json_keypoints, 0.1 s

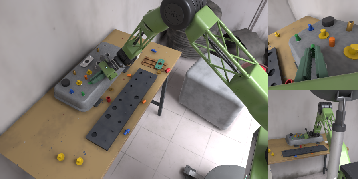R 1022 45 98, 46 81 -36, 87 -49 0, 11. Camera 459 569 933, 31 -55 -77, -87 -49 0
{"arm": {"points": [967.0, -52.3, 140.9, 1008.5, 52.9, 97.9, 1035.4, 37.7, 97.8]}}

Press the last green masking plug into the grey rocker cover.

{"arm": {"points": [966.9, -52.4, 140.8, 1013.0, 50.2, 97.8, 1030.9, 40.1, 97.8]}}
